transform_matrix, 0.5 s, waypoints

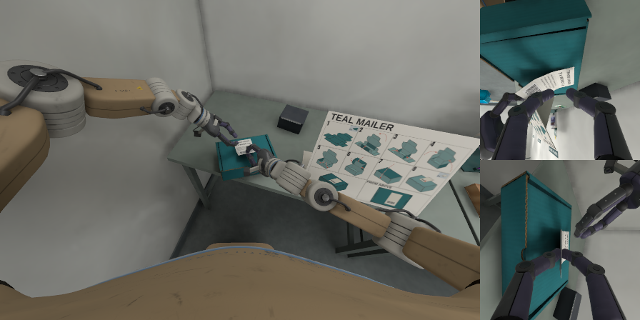R 456 -33 118, 73 44 -52, 53 11 84, 0, tips 0 -4 145, 0 8 146. L 521 20 131, 10 -66 -74, 99 11 3, 18, tips 0 18 146, 0 -17 147. Base. Head 0 55. Camera 89 0 605, 57 0 -82, 0 -100 0
right matrix: -0.424 0.532 0.733 0.456 0.893 0.112 0.435 -0.033 0.150 0.839 -0.523 0.118; gripper: 0.000; thumb: 0.000 -0.004 0.145; index: 0.000 0.008 0.146
left matrix: -0.064 0.993 0.099 0.521 0.742 0.114 -0.661 0.020 -0.668 0.031 -0.744 0.131; gripper: 0.018; thumb: 0.000 0.018 0.146; index: 0.000 -0.017 0.147
base: 0.000 0.000 0.000
head: -0.001 0.961

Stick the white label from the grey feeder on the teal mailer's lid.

right matrix: -0.397 0.652 0.646 0.453 0.899 0.136 0.416 -0.034 0.183 0.746 -0.640 0.104; thumb: 0.000 0.008 0.140; index: 0.000 -0.014 0.135
left matrix: -0.064 0.993 0.101 0.515 0.742 0.115 -0.661 -0.005 -0.668 0.033 -0.744 0.115
